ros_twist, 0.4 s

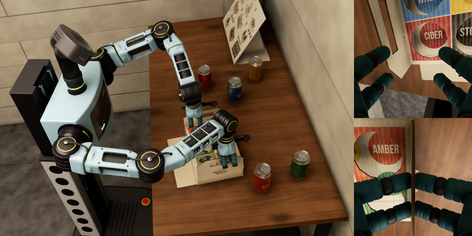R 583 -62 112, 1 -5 -100, 30 -95 5, 0, tips 19 -6 108, 19 7 107, -19 6 108, -19 -6 107. L 455 126 160, 1 32 -95, 9 -94 -32, 53, tips 19 36 128, 19 -33 129, -19 -33 128, -19 34 129. Base. Camera 616 -998 1353, -15 68 -72, 99 11 -9

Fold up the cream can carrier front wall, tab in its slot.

right_twist: {linear: {x: -0.009, y: 0.032, z: 0.068}, angular: {x: -0.24, y: -0.06, z: 0.00}}
right_gripper: {position: 0.000}
right_thumb: {thumb_x: 0.000, thumb_y: 0.000, thumb_z: 0.000}
right_index: {index_x: 0.000, index_y: 0.000, index_z: 0.000}
right_middle: {middle_x: 0.000, middle_y: 0.000, middle_z: 0.000}
right_ring: {ring_x: 0.000, ring_y: 0.000, ring_z: 0.000}
left_twist: {linear: {x: -0.107, y: -0.171, z: -0.050}, angular: {x: 0.19, y: -0.10, z: -1.03}}
left_gripper: {position: 0.045}
left_thumb: {thumb_x: 0.000, thumb_y: -0.004, thumb_z: -0.015}
left_index: {index_x: 0.000, index_y: 0.000, index_z: -0.010}
left_middle: {middle_x: 0.000, middle_y: -0.002, middle_z: -0.008}
left_ring: {ring_x: 0.000, ring_y: 0.002, ring_z: -0.009}
cmd_vel: {linear: {x: 0.000, y: 0.000}, angular: {z: 0.000}}
